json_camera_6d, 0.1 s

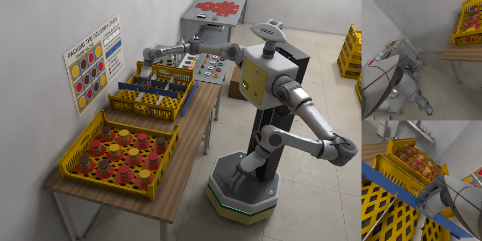R -229 -221 2027, -4 80 60, -28 57 -77, 0, tips 17 42 134, 26 57 136, 7 57 135, -11 47 60. L 267 254 1284, -2 77 63, 84 -33 44, 104, tips 9 10 133, 25 -112 135, 6 -113 135, -11 -113 131. Base. Camera 2032, 2 -78 -63
{"right": {"position": [-0.229, -0.221, 2.027], "rotation": [0.960, 0.195, -0.201, -0.278, 0.570, -0.773], "gripper": 0.000, "thumb": [0.017, 0.042, 0.134], "index": [0.026, 0.057, 0.136], "middle": [0.007, 0.057, 0.135], "ring": [-0.011, 0.047, 0.060]}, "left": {"position": [0.267, 0.254, 1.284], "rotation": [-0.549, -0.538, 0.639, 0.835, -0.332, 0.438], "gripper": 0.104, "thumb": [0.009, 0.010, 0.133], "index": [0.025, -0.112, 0.135], "middle": [0.006, -0.113, 0.135], "ring": [-0.011, -0.113, 0.131]}, "base": [0.000, 0.000, 0.000]}

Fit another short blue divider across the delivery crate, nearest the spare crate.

{"right": {"position": [-0.230, -0.210, 2.061], "rotation": [0.960, 0.195, -0.199, -0.275, 0.543, -0.794], "gripper": 0.000, "thumb": [0.017, 0.059, 0.128], "index": [0.023, 0.047, 0.132], "middle": [0.006, 0.050, 0.131], "ring": [-0.011, 0.047, 0.060]}, "left": {"position": [0.267, 0.254, 1.284], "rotation": [-0.549, -0.538, 0.639, 0.835, -0.332, 0.438], "gripper": 0.104, "thumb": [0.009, 0.010, 0.133], "index": [0.025, -0.112, 0.135], "middle": [0.006, -0.113, 0.135], "ring": [-0.011, -0.113, 0.131]}, "base": [0.000, 0.000, 0.000]}
